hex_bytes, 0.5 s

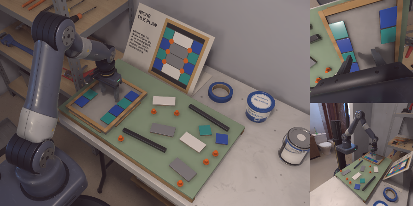R -192 1065 968, -1 100 1, -84 -1 55, 60. Base. Camera 1917, 0 76 65, 100 0 0

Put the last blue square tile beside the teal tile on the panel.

6EC24A7A77FF8036C1741800800800
